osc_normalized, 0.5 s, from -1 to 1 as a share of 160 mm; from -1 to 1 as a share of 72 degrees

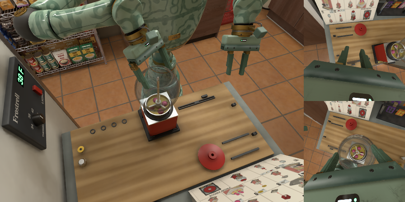R 420 -188 347, 44 25 -86, 49 -87 -1, 98. L 462 89 291, 52 -22 -83, -38 -92 1, 34. Base. Camera 787 -321 792, -53 16 -84, 34 94 -4

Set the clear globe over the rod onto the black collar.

[-0.004, 0.006, -0.110, 0.009, -0.036, 0.000, -0.68, 0.000, 0.000, 0.000, 0.000, 0.000, 0.000, 0.39, 0.000, 0.000, 0.000]
